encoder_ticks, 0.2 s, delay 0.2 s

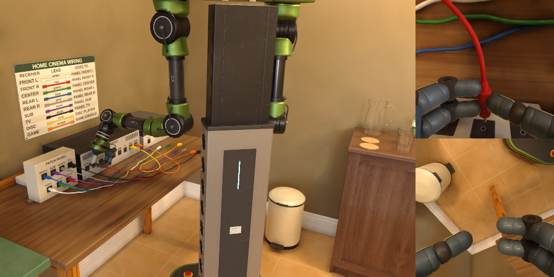R joints 16 -14 137 -22 -90 -137, 384 -331 241, 12 9 -99, -46 89 2, 23, tips 0 -20 129, 12 20 131, -12 19 130. L joints 55 -11 102 -34 -82 -92, 241 528 48, 14 2 -99, -74 67 -9, 3, tips 0 10 126, 12 -11 131, -12 -10 130. Torso joints 737. Base. Camera -1308 368 726, 92 -20 -33, -20 -98 3
2228,1889,3612,1798,1024,491,23,0,-20,129,12,20,131,-12,19,130,2668,1927,3212,1658,1110,997,3,0,10,126,12,-11,131,-12,-10,130,737,0,0,2048

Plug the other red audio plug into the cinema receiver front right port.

2227,1889,3612,1797,1024,491,22,0,-20,129,12,20,131,-12,19,130,2667,1931,3205,1657,1115,995,0,0,0,121,12,1,124,-12,0,124,737,0,0,2048
